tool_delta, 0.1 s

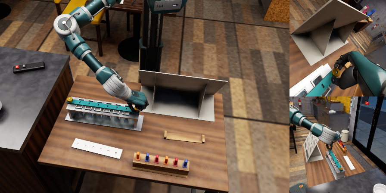R -3 973 776, 0 100 0, 97 0 25, 25, tips 15 27 124, 24 66 125, 7 67 125, -10 42 56, -22 42 51. Base. Camera 1099, 3 75 66, 100 -4 0

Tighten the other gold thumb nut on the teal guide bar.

R500501501500500446504t499499500i500502500m500502500r500500500l500500500 B500500500
